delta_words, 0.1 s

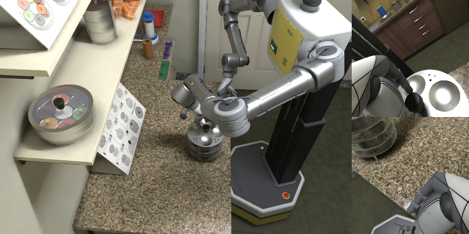R 259 1232 1111, 53 72 -45, -85 47 -25, 13, tips 15 30 134, 16 72 136, 7 47 80, -11 44 71. L 96 1108 858, 0 100 0, -100 0 0, 24, tips 14 -23 134, 17 -79 136, 7 -47 75, -11 -45 67. Base. Camera 2141, -3 77 64, 100 4 0

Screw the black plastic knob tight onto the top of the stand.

R right 0 close 1t500500500i500500500m500500500r500500500 L away 1 ccw 7 open 1t500500500i500500500m500500504r500502504 B500500500
